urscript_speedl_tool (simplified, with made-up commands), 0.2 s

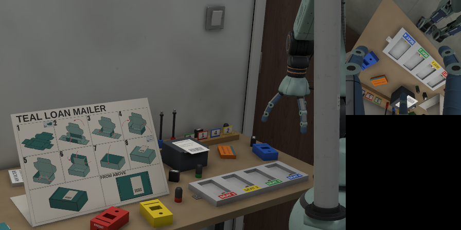R 404 503 1599, 0 100 0, -68 0 -73, 142, tips 0 -82 147, 71 41 147, -71 41 147. Base. Camera 702, 2 30 95, 100 -5 0

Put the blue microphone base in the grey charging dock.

speedl(in_tool([0.004, 0.001, 0.109, 0.00, 0.00, 0.00]), a=5)
rq_move(0)
set_thumb([0.000, 0.000, 0.000])
set_index([0.000, 0.000, 0.000])
set_middle([0.000, 0.000, 0.000])
set_base([0.000, 0.000, 0.00])
